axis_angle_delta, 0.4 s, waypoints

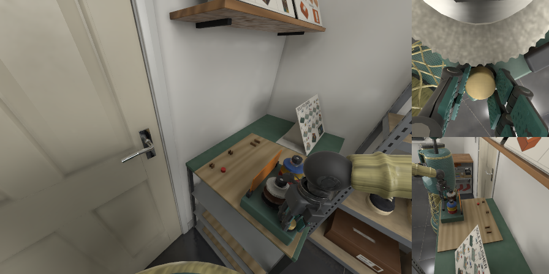R 449 -64 100, 0 1 -100, 47 -88 0, 32. Camera 125 47 561, 70 45 -56, 54 -84 0

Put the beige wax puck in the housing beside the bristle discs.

position: 0.0 0.0 -0.2; gripper: 5.0
